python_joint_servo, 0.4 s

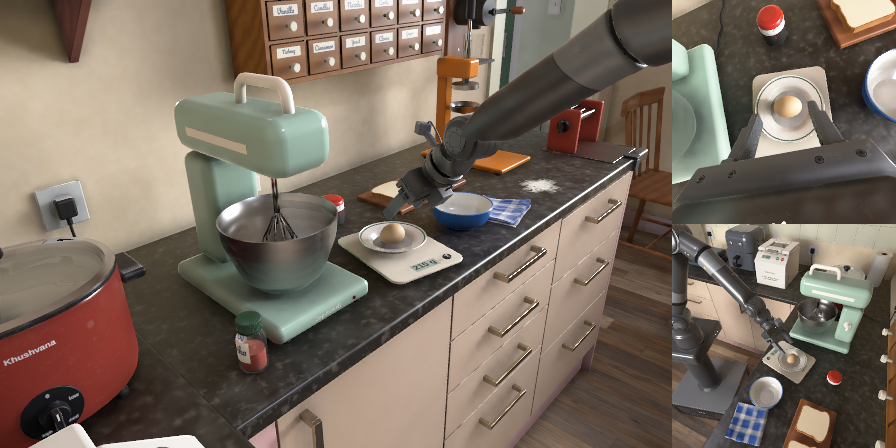R joints -28 18 -41 114 20 11 173, 667 -105 113, 63 -21 -75, -32 -95 0, 65. Camera 275 722 510, 50 -75 -43, -84 -54 -4
arm.servo_j([-0.490, 0.313, -0.712, 1.992, 0.355, 0.198, 3.027])
arm.gripper.move(0.065)

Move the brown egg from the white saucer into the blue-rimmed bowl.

arm.servo_j([-0.504, 0.322, -0.730, 1.997, 0.363, 0.179, 3.030])
